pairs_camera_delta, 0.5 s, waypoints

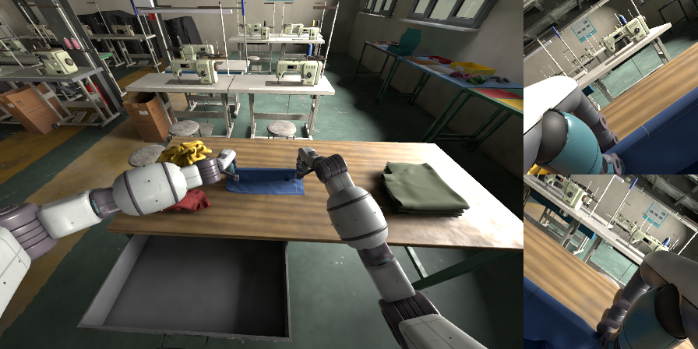R 185 -36 832, -5 39 92, -11 -92 39, 0, tips 22 43 153, 31 60 154, 4 60 153. L -142 -30 852, 5 38 92, -14 92 -37, 0, tips 23 -47 154, 31 -64 155, 7 -60 154. Base. Head 0 45. Camera 1471, 0 -71 -71

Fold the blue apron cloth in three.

R: position x=+0 y=+53 z=-4 rotation rx=+4.8 ry=-0.4 rz=+0.6 thumb thumb_x=+4 thumb_y=+38 thumb_z=-17 index index_x=-3 index_y=-24 index_z=-12 middle middle_x=+2 middle_y=-10 middle_z=-6 | L: position x=-1 y=+52 z=-2 rotation rx=+4.9 ry=+0.7 rz=-0.5 thumb thumb_x=+4 thumb_y=-39 thumb_z=-18 index index_x=-3 index_y=+28 index_z=-13 middle middle_x=+0 middle_y=+12 middle_z=-7 | base forward=+0 left=+0 turn_left=+0.0
